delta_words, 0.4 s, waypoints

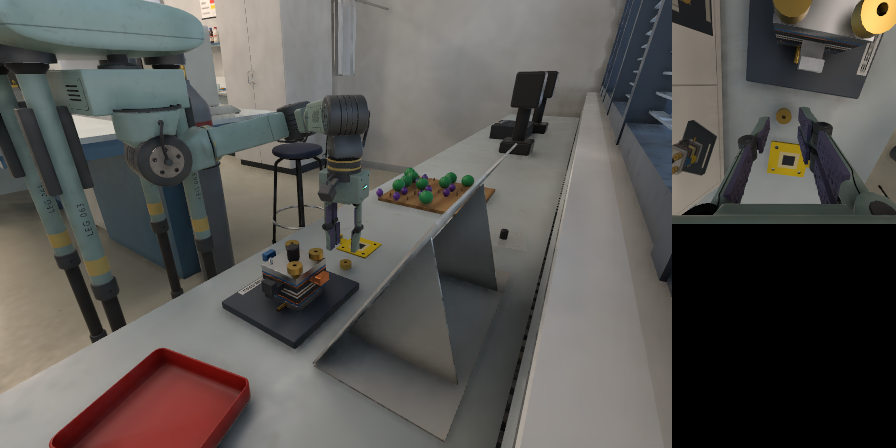R 14 314 603, 0 100 0, -90 0 44, 36. Base. Camera 386, 0 42 91, 100 1 0

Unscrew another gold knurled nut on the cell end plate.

R left 18 up 70 near 31 cw 44 close 3 B500500500
